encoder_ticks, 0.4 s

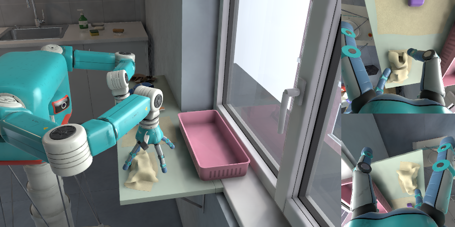R joints 80 65 -65 105 95 -93 -68, 462 -270 170, 0 0 -100, -57 82 0, 126, tips 0 -72 124, 93 0 111, 0 72 123, -90 0 113. L joints 81 26 -67 109 -106 99 146, 388 23 122, 17 1 -99, 64 76 12, 56, tips 0 35 123, 96 0 108, 0 -35 123, -96 0 108. Torso joints 383. Base. Camera 465 -1093 768, 7 88 -47, 100 -8 -1
2953,2793,1305,3239,3129,994,1272,126,0,-72,124,93,0,111,0,72,123,-90,0,113,2971,2342,1289,3292,837,3171,3707,56,0,35,123,96,0,108,0,-35,123,-96,0,108,383,0,0,2048

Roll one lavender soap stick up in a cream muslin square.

2950,2789,1304,3242,3126,998,1283,115,0,-61,123,96,0,109,0,60,123,-96,0,109,2969,2338,1290,3273,838,3167,3704,39,0,23,123,96,0,108,0,-23,123,-96,0,109,383,0,0,2048
